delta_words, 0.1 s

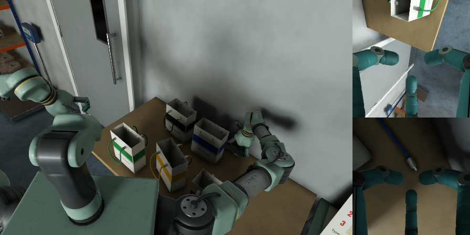R 369 882 727, -1 99 12, 98 3 -21, 26, tips 0 -21 132, 18 10 133, -18 11 133. L -331 584 624, 26 86 43, 2 44 -90, 40, tips 0 28 133, 24 -14 133, -24 -14 132. Base. Camera 1801, 4 68 73, 100 -6 0

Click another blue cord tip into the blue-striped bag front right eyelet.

R down 2 open 1t500501500i500500500m500500500 L right 1 open 1t500500500i501500500m499500500 B500500500
